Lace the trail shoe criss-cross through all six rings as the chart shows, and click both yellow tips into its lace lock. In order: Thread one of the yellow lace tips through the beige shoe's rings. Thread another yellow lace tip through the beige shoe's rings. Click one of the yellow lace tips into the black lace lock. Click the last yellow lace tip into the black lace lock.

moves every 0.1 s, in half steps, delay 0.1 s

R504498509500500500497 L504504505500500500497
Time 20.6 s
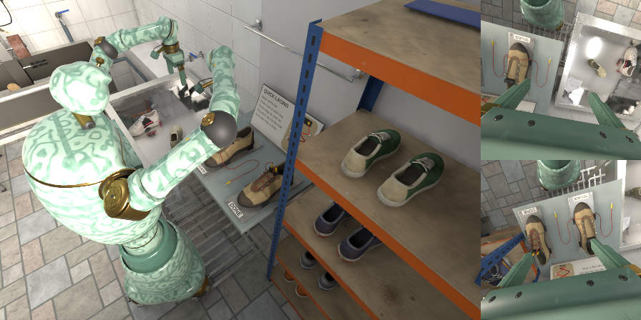C549 R484650439502600502443500582110e491607374 L426654509498600501441498581110e364622521

R495500504498500503500 L512494500
R495502497498502503490 L509506496498500499491
R493506480499506502500 L514518483
R496510459500512504487 L523528467498500499487
R497516436499516506500 L531538449
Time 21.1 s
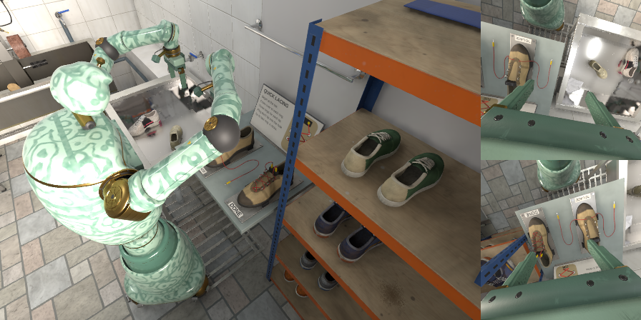C549 R482652434501600501446500584085e493607370 L428656505499600501441498581086e365622521

R495520419499518506486 L538544436500500500487
R494520412499520506500 L541550431
R493520411498522508489 L539552430499502497487
R492520413498522508500 L536552431
R493520414498520508491 L536552431497500498487
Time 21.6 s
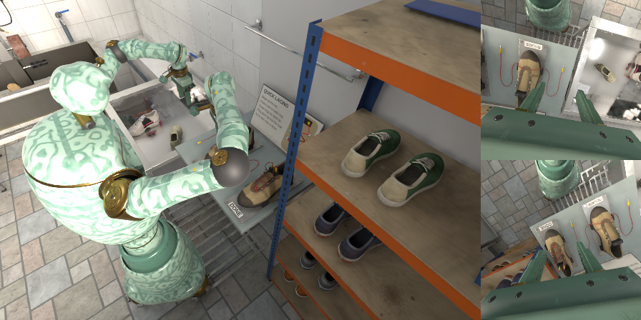C549 R480658407496600501464498593059e499613342 L437671485499600502442498581059e378626520

R496520413496520507500 L539550430e538490485
R501520413496522507494 L539550430498500499487
R504518415498522508500 L539552430
R507518414499520506496 L537550429497500496491
R509518414497520505500 L533546436
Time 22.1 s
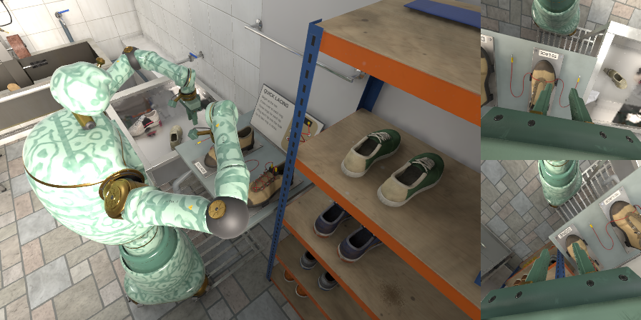C549 R480663384491600501482497598040e497621322 L445684467499600501441498581024e391631516

R511518415496520507497 L530540446498500499497
R514516418496518507500 L527530460
R518516418497518505500 L521518475
R521518418497520505500 L512510486
R522522420497518505497
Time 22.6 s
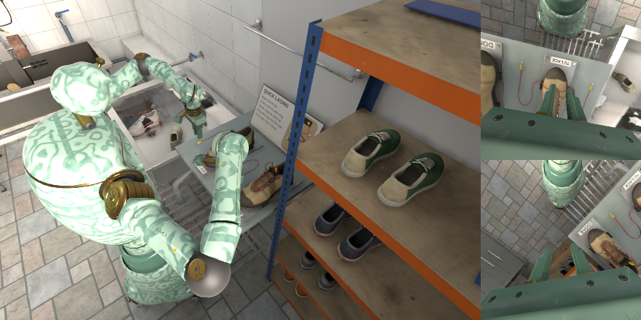C549 R485669356486599502503498600037e483638294 L450692455499600500441499581021e403635510

R519522430496516507500
R516520443497514505500e412566432
R517518461497510501500e417544444 Le501470494
R511514476497506501500e427530454
R508510493497504501500
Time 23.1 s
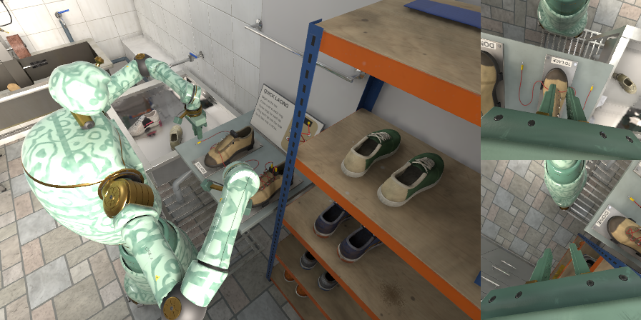C549 R488673339483598503515500599034e473647285 L450692455499600500441499581021e402636510

R506508506
hold
hold
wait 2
R504508514502498501500 L509500500
R505508516 L511500501
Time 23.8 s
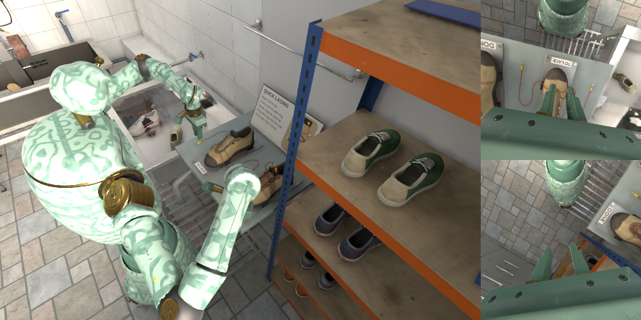C549 R488673338483599502517501599034e472648284 L450692455499600500441499581021e403637510

R505510516 L511502501
L511502501
hold
R505506512
hold
B500498500
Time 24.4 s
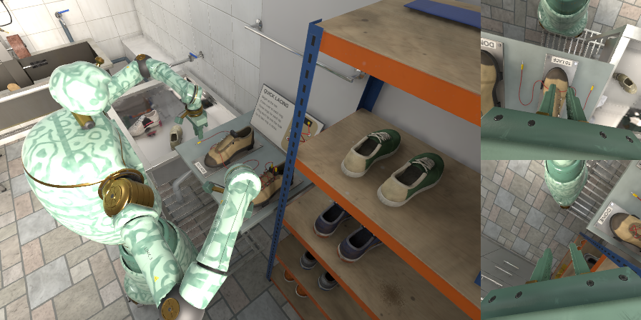C549 R489673338483599502517501599034e472648285 L451693455499600500441499581021e403637510

B501491500
B502481501
B503471501
B503462499
B504457500
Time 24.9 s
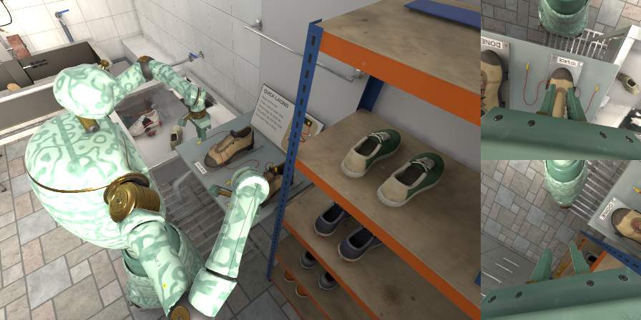C549 R493672335484599501516501599034e478648280 L454692451500600499441501581021e407637505

B505453500
R534522496 B495445483
B481442469
B490453485
B498470496
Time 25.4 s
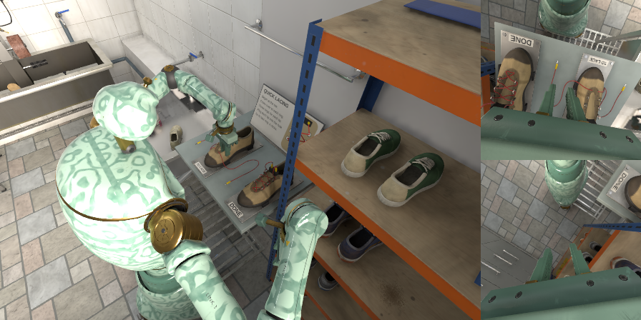C549 R521676309481598503515500599034e498648257 L482693425497600501440497580021e423635485

L451496525 B501488496
R502504542 B504507483
hold
R512510527 L511506509
R502510508
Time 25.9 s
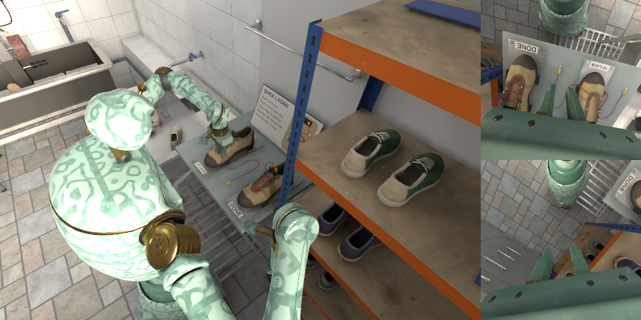C549 R516673309483599501513501599034e500647255 L477693427499600500441500580021e422636484

R501510514502510501500
hold
R506508526
R503508520501508503500
R502508517 L503500499
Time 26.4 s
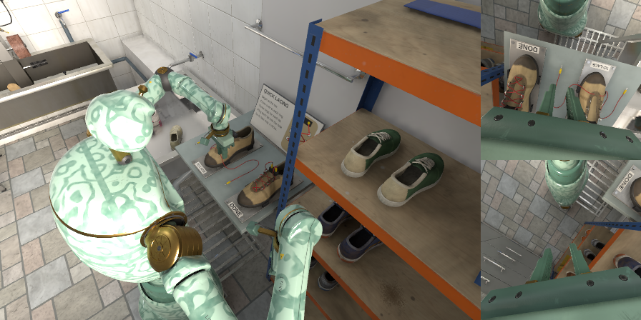C549 R517673309483599502514501599034e502647256 L478693425499600500441499580021e423636484

hold
R503508523500508500500
R504508518500506500500e441524462 L498510508500500500500
Re441522462 L498518508
R502506517 L504532509
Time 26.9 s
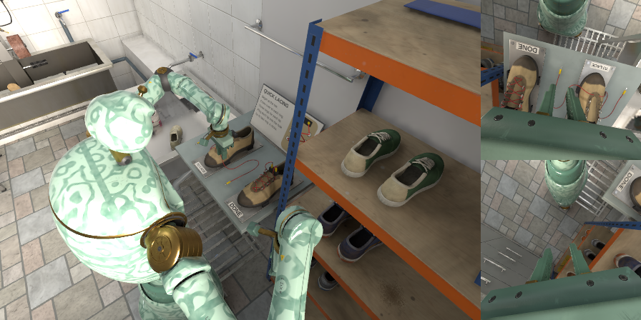C549 R517673308483599502515500599034e502646255 L477693425500600501440499580021e422636484

L511552513
L516570516
R504508518501504503500 L516586516
L516596516
L518598517
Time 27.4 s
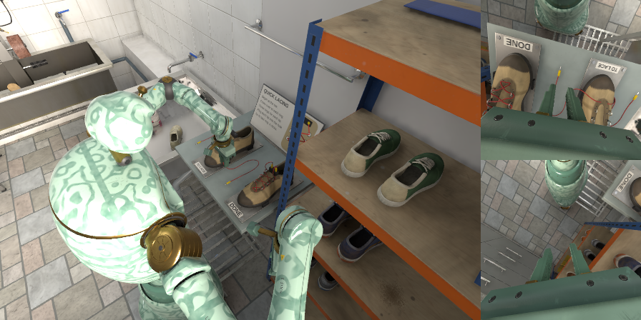C549 R517673308483598502514500599034e502646255 L479711428499600501440499580021e423646484

L518594517498502499500e548548463
L515582515
L512566511
R503508515 L509544508
L508526507
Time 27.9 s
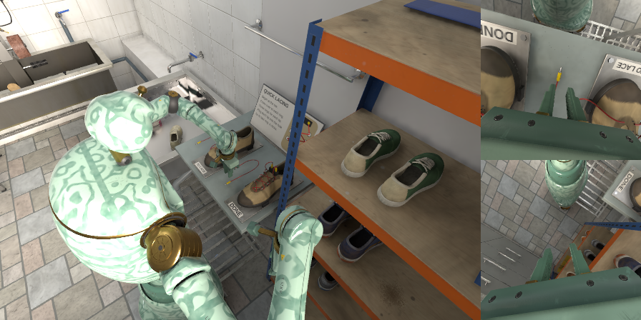C549 R517673308483598502514500599034e502646255 L482732431499600500441499581021e424663481

hold
L503506502
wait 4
L503506504
hold
hold
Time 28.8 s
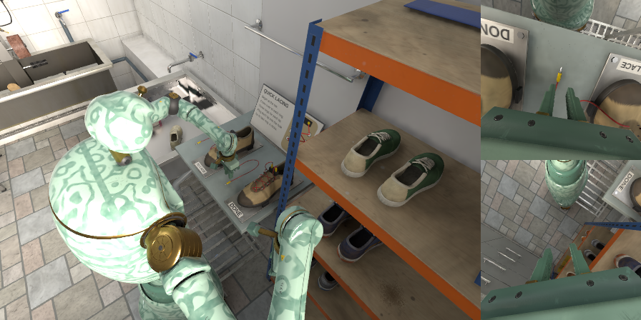C549 R517673308483598502514500599034e502646255 L482734432500600501441499581021e424664481

L503506502
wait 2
L503512502
L506522501498502499500
L508534498
L509542496498502499500
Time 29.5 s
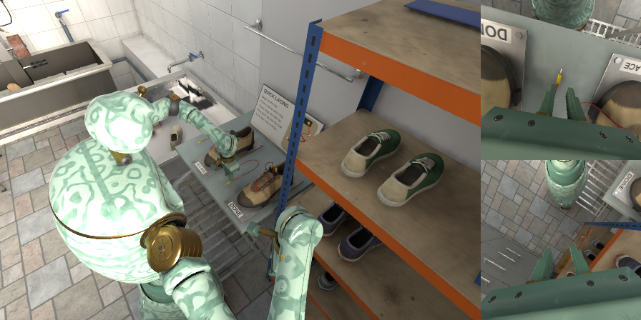C549 R517673308483598502514500599034e502646255 L482737431500600500442500581021e424665481

L508540498
L506534501497502501500
L503526502
L503516502500500500500
L503510502
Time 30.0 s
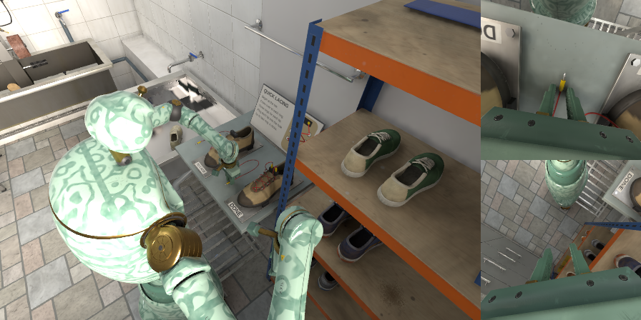C549 R517673308483598502514500599034e502646255 L483745430500600500443500582021e425671478

hold
hold
L503504504497500501479
hold
L503506502500500500500
hold
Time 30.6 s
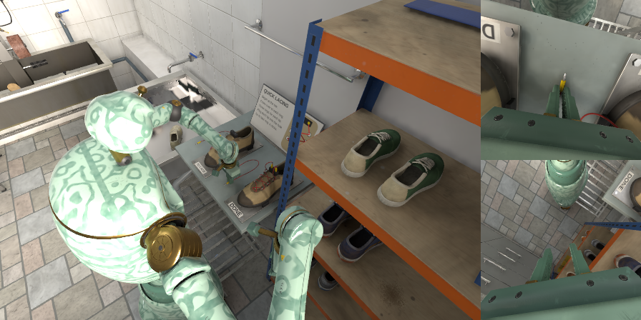C549 R517673308483598502514500599034e502646255 L483745430500600499443501582007e425671478

hold
hold
L503496502499504502500
L503482502499508502500
L501464503497516501500
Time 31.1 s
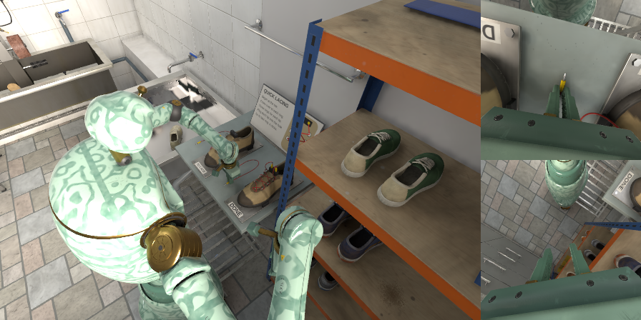C549 R517673308483598502514500599034e502646255 L484743430500600500445500583007e425669479

L500448504497524501500
L490442506499538502500
L479444509499552502500
L471450511499564502500
L463454516499570502500
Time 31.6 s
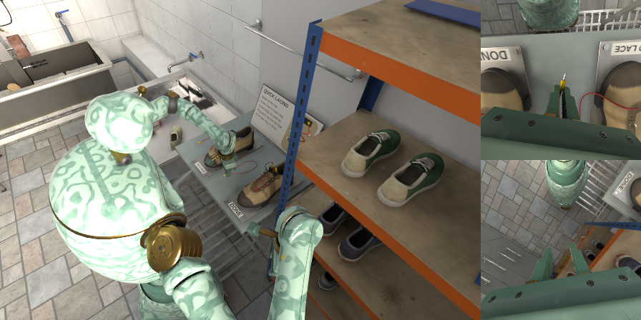C549 R517673308483598502514500599034e502646255 L480729431501600500472500596007e422662483

L460462523498574503500
L462468531496576503500
L463478541497576501500
L464484548498576499500e494488503
L473492556500574496500
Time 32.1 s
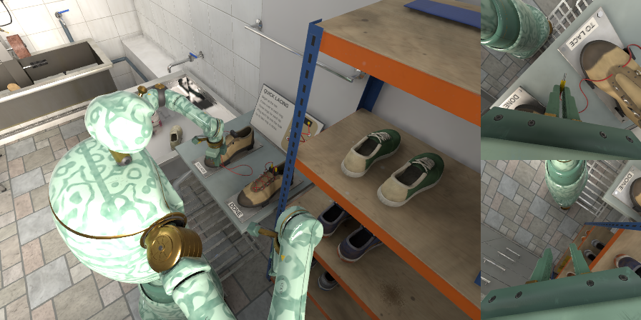C549 R517673308483598502514500599034e502646255 L469718438500600500541500591007e409658489

L486498561502572488500
L500504566503572479500
L513510571503570470500
L524522575504560461500
L532532573502548455500
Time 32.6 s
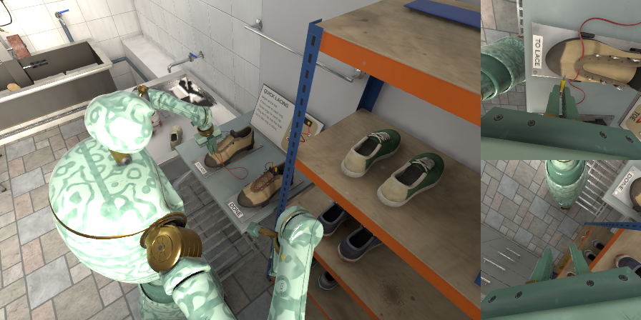C549 R517673308483598502514500599034e502646255 L466717456520598499589482542007e383664492

L527534554502530467500
L517530530502514485500
L509520512
L504512505500504500500
hold
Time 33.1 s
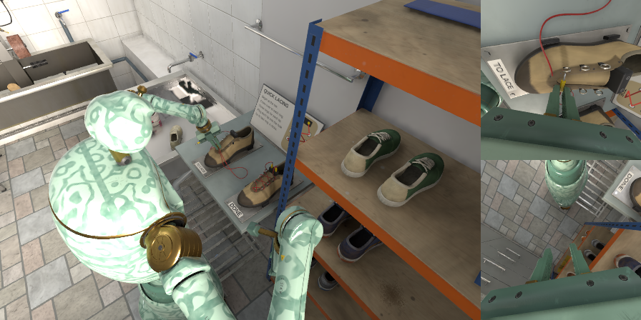C549 R517673308483598502514500599034e502646255 L470722466538592496589464526007e377667491

hold
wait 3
L501506503
hold
hold
hold
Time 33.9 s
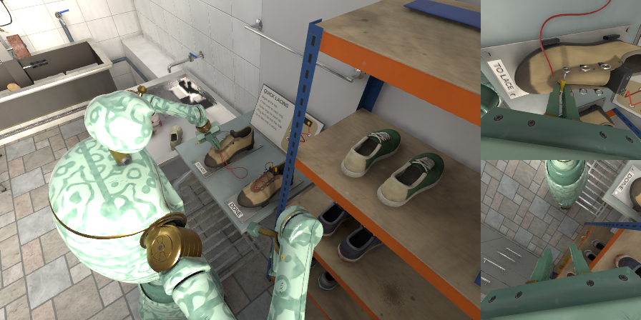C549 R517673308483598502514500599034e502646255 L470722466539592496589464526007e376667491

L503510504499502502500
L504510505499500502500
L506512506502496501500
L508514507502494501500
L507514508502492501500
L509514509503490502500
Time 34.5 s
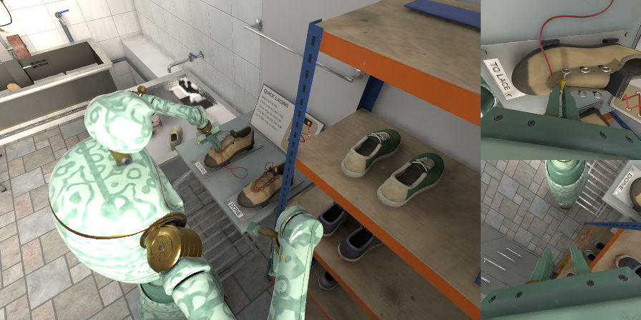C549 R517673308483598502514500599034e502646255 L471723467539592500587463532007e378668491

L508514511504490500500
L505512512504492500500
L501512510502494501500
L501510510501496503500
L501510507499496502500
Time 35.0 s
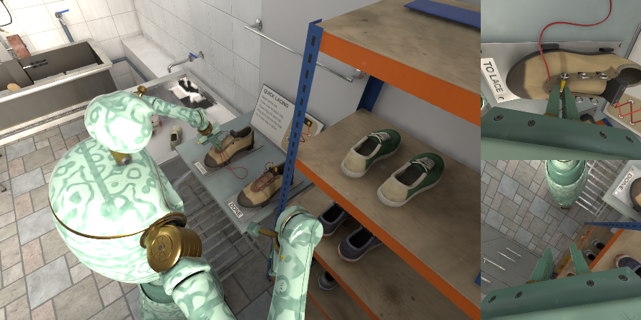C549 R517673308483598502514500599034e502646255 L471724469539592507584461537007e379668491

L502508505
hold
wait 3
L502510505498502503500
L500510509
L499510513499502502500
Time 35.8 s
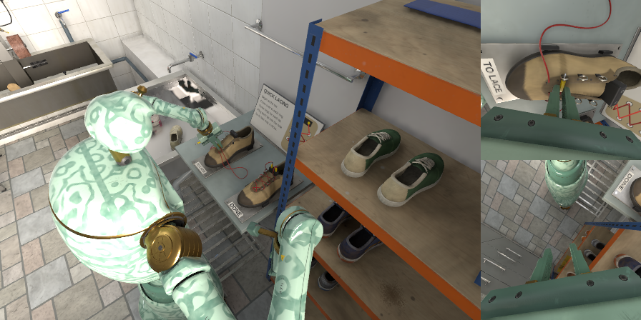C549 R517673308483598502514500599034e502646255 L471724469539592507584461539007e379668491

L499508513
L498508512499502502500
L499508511
L500510509
hold
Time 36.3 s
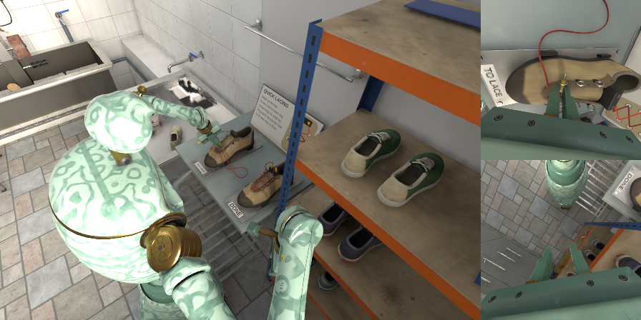C549 R517673308483598502514500599034e502646255 L470724472539592508584461538007e377668491

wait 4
L502510505
hold
hold
hold
L503510504499502502510
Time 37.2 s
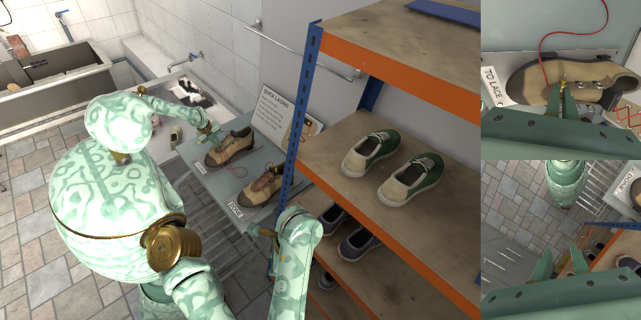C549 R517673308483598502514500599034e502646255 L470725472539592508584461538007e377668491

L503510504499502502508
hold
hold
L501504503
L498498503
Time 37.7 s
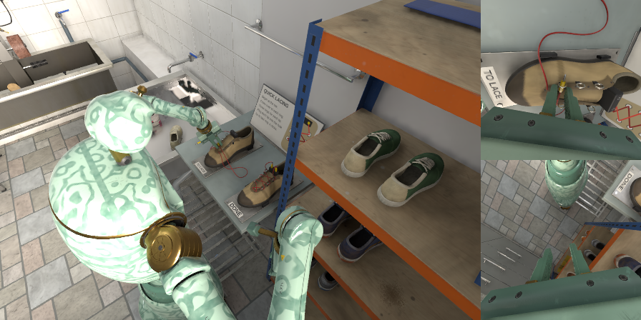C549 R517673308483598502514500599034e502646255 L470725473539592508584461538015e377668491

L495494504498502503503
L495492504
L497496505
hold
hold
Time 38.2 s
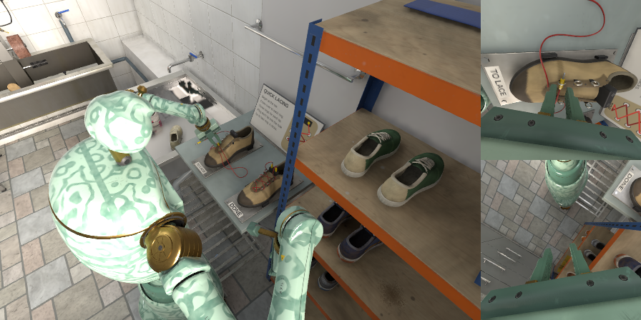C549 R517673308483598502514500599034e502646255 L469721473538592508584462538018e376666491

hold
L501508503
hold
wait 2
L500510512500500500500
L495510520502498501500
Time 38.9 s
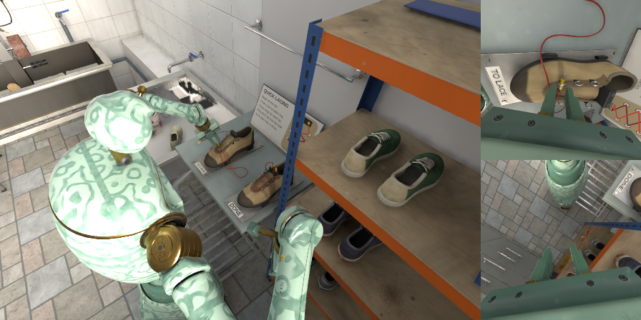C549 R517673308483598502514500599034e502646255 L468721473538592508584462538018e375666491

L492512527504496505500
L492516530506496506500
L497520526
L503524515
L506522510499500502500
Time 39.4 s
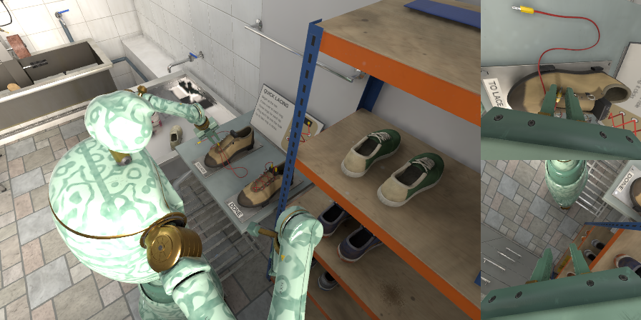C549 R517673308483598502514500599034e502646255 L466724479537592513583461539018e374666491

L505518507
L504514505
hold
hold
L503508504499502502482
hold
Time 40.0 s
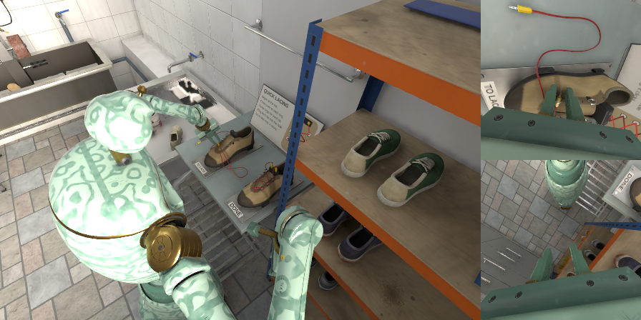C549 R517673308483598502514500599034e502646255 L467725480536592514583461539018e375667491

hold
hold
L501508503497500501500
hold
L503508502
hold
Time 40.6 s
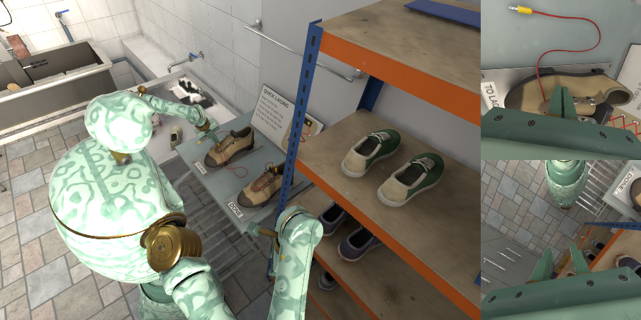C549 R517673308483598502514500599034e502646255 L467725480537592514583461539002e374667491

hold
L502508508499508502500
L502508513499518502500
L504508518502532501500
L507506525505542503500
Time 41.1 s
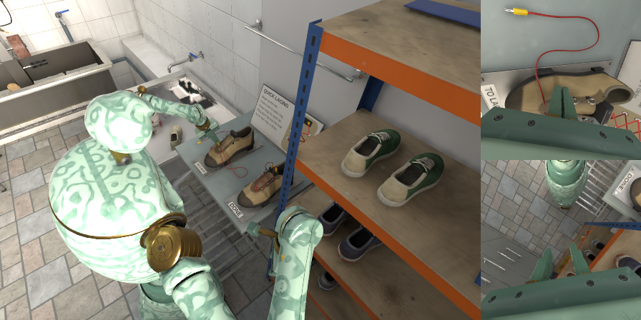C549 R517673308483598502514500599034e502646255 L467725481537592512585461534002e374666491

L506498533518538505500
L506488542531528506500
L506484551535520508500
L502484558527514513500
L492488564508504518500
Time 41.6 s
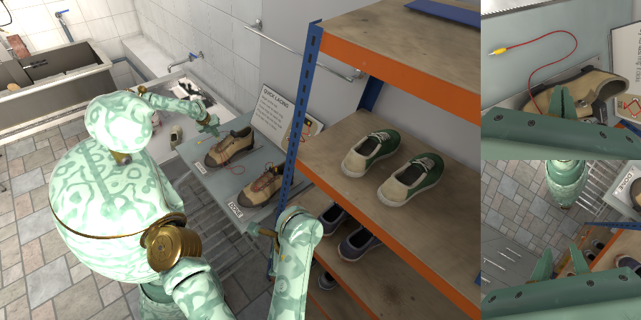C549 R517673308483598502514500599034e502646255 L468722490537591520592462500002e374665491

L479492566493498524500
L461494565486496529500
L445496561482496531500
L441498556482498531500
L448504549483504530500
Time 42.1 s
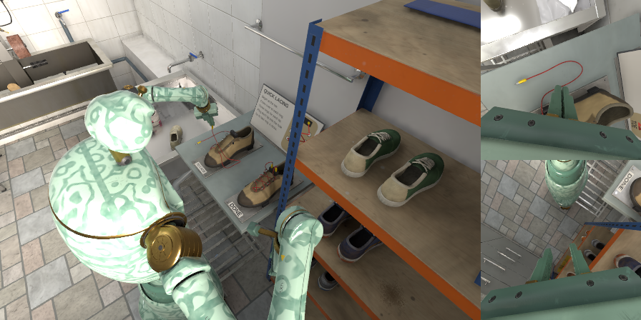C549 R517673308483598502514500599034e502646255 L457717508514598516599486503002e378660493

L475524527487522523500
L506544506491542516500
L525558489492558509500e525504500
L533562482491564504500
L537564479492564502500
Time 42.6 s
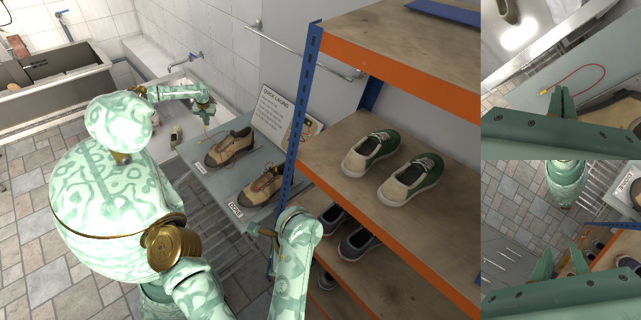C549 R517673308483598502514500599034e502646255 L454726510500600505595501470002e386665492

L536566481493560501500
L530560487493550501500
L525556493496538500500
L515546502497520501500
L507540508499508502500
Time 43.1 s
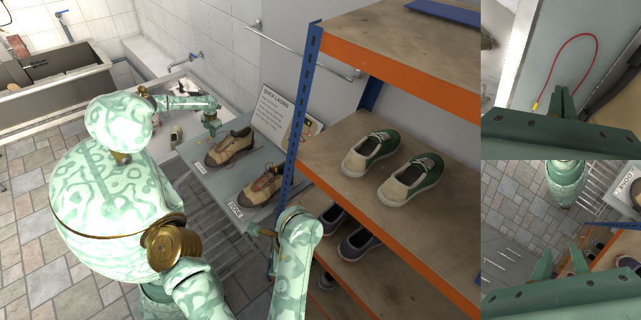C549 R517673308483598502514500599034e502646255 L460739504501600500574499432002e392672489

L506530510
L505520512500500500519
hold
hold
hold
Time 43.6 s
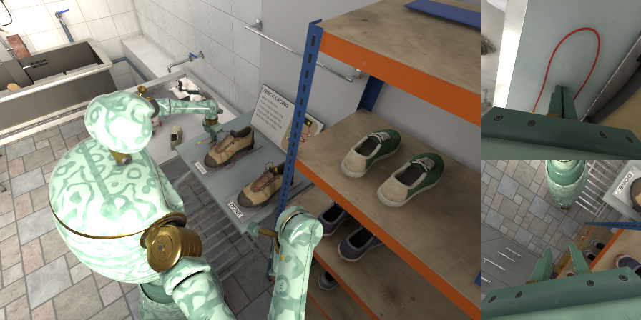C549 R517673308483598502514500599034e502646255 L460745504500600500571499430002e394674488

hold
hold
hold
L503500504
L498494499
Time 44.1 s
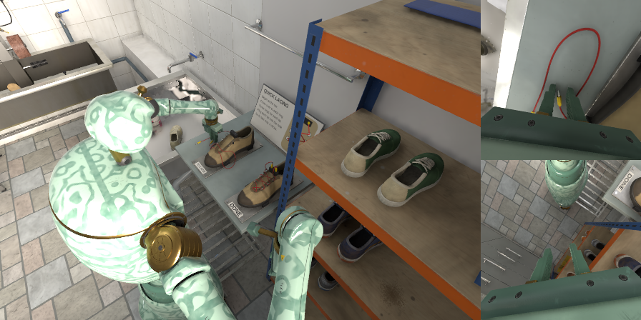C549 R517673308483598502514500599034e502646255 L460745504500600500571499430021e393674488

L487494490499490502500
L480496482499478502500
L481500485499476502500
L487506490497482501500
L495508497497490501500
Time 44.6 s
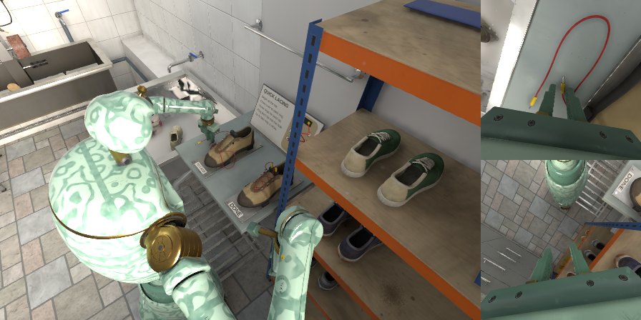C549 R517673308483598502514500599034e502646255 L455742499500600500581500441021e386672490

hold
hold
hold
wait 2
L508506507
hold
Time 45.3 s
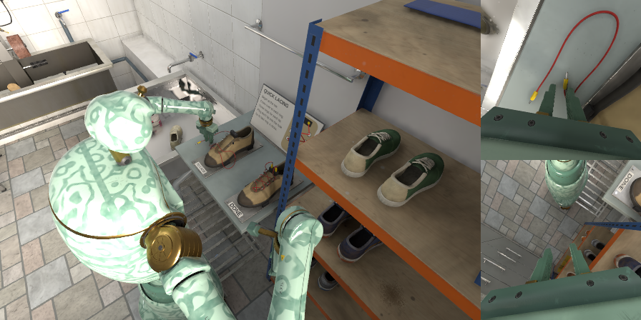C549 R517673308483598502514500599034e502646255 L454742498500600500582500443021e385672490

hold
hold
L506510506500498500500
L509514505500494500500
L511518501499488502500
L512520500499484502500
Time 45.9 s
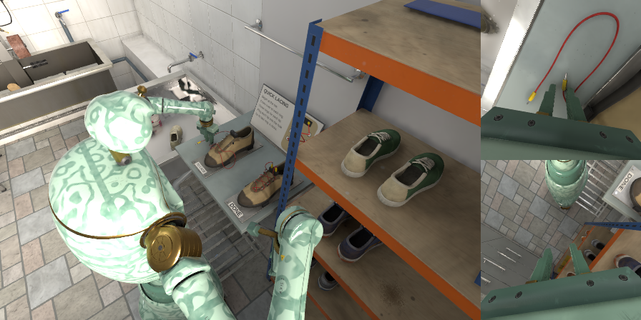C549 R517673308483598502514500599034e502646255 L455743498500600500584500446021e386672490

L510518503500488500500
L509514505500492500500
L507510504
hold
L506508506
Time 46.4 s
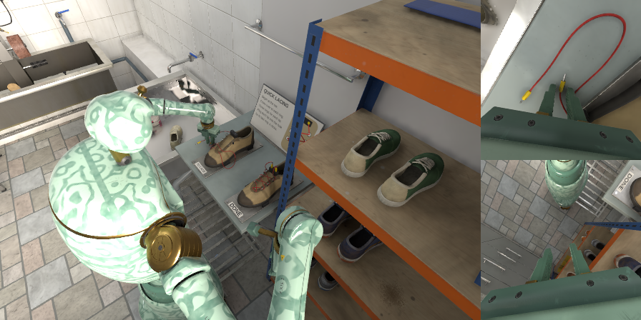C549 R517673308483598502514500599034e502646255 L456745497500600501589500454021e387673489

L506508506497500501479
hold
hold
hold
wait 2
L505496507
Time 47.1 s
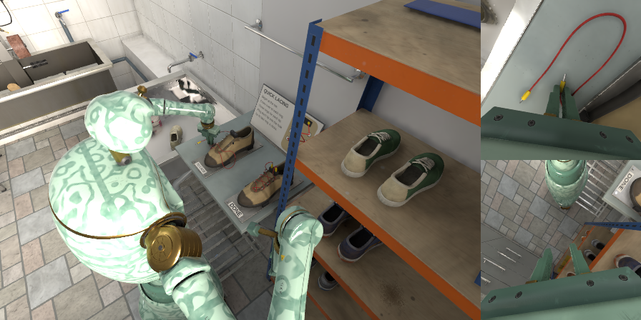C549 R517673308483598502514500599034e502646255 L456745497500600500589500454007e387673489

L503480506
L503458506500500500500
L501440510
L495428518504496500500
L487424527508492498500
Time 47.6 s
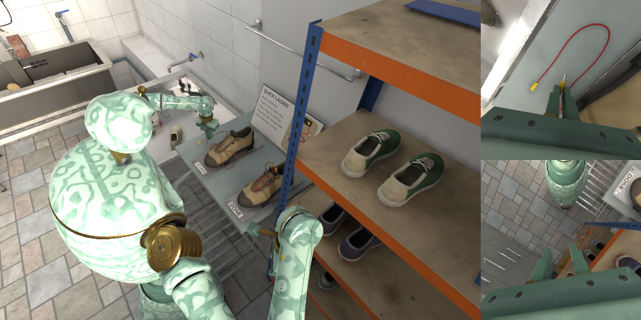C549 R517673308483598502514500599034e502646255 L454730499501600503589501455007e383667491

L483420534512492495500
L480418539512490495500
L478418540514490496500
L478420538514492496500e470446504
L478418540514492496500e471444502
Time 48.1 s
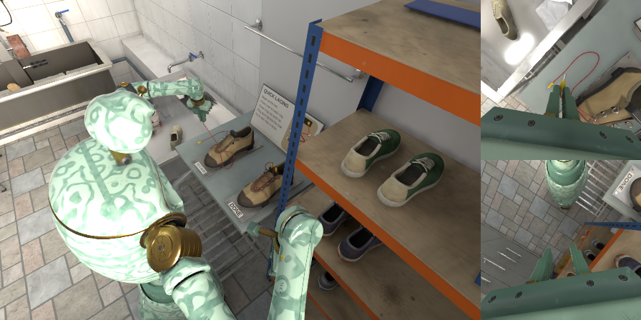C549 R517673308483598502514500599034e502646255 L448706507505598517593501464007e372656493

L478418540514492496500
L478418540514494496500
L479418541514494496500
L479420541514496496500
L479420541514496496500
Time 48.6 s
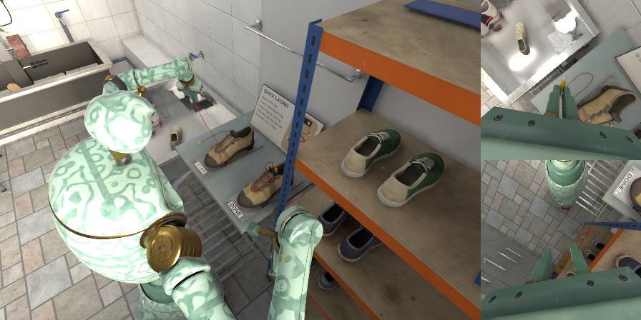C549 R517673308483598502514500599034e502646255 L440681517508594533597501475007e365647492

L476424544512498500500
L475426548511500501500
L471432555509502500500
L469438559506506501500
L475454548
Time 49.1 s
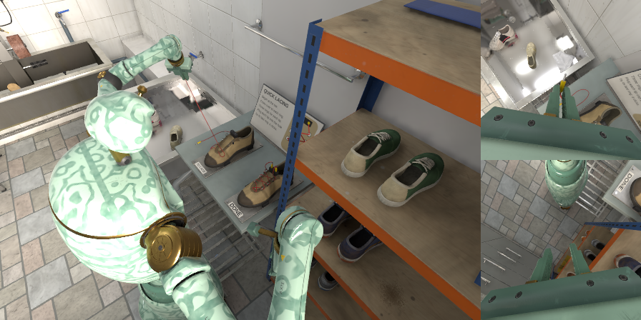C549 R517673308483598502514500599034e502646255 L430658529508590543598500482007e362643491

L487476532500514504500
L507520499495524509500
L524560470490530510500
L531580453484532512500
L534582448482532511500
